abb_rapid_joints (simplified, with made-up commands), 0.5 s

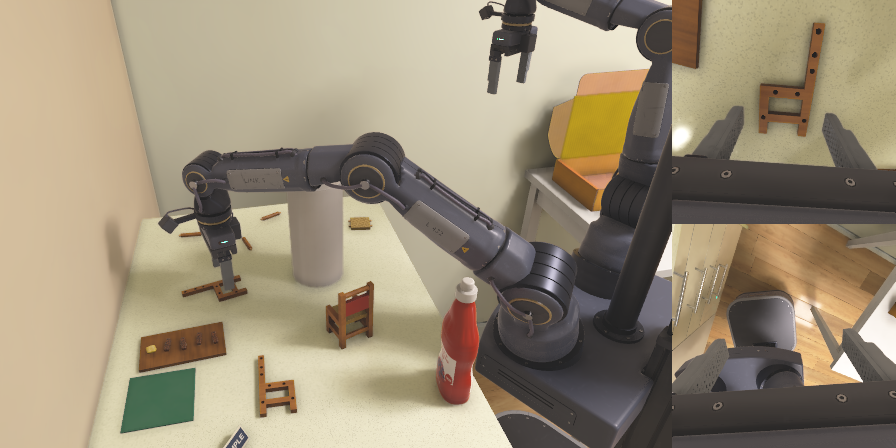R joints -72 21 -71 71 0 103 2, 403 -189 323, 0 0 -100, 0 -100 0, 110. L joints 20 48 -19 42 -3 81 43, 560 522 51, 0 0 -100, 96 -27 0, 76. Torso joints 499. Base. Camera -228 897 686, 64 -56 -53, -66 -75 -2
T_ROB_R: MoveAbsJ [-72.1,20.8,-70.8,70.6,-0.4,103.1,2.4], v10, fine, tool0;
T_ROB_R: g_MoveTo 110.0;
T_ROB_L: MoveAbsJ [20.0,47.7,-18.9,42.2,-3.3,80.8,42.7], v10, fine, tool0;
T_ROB_L: g_MoveTo 76.0;
Set_torso [498.9];
Set_base [0.0,0.0,0.0];

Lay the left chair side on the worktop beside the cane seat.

T_ROB_L: MoveAbsJ [20.7,49.5,-18.8,45.5,-3.1,75.6,42.7], v80, fine, tool0;
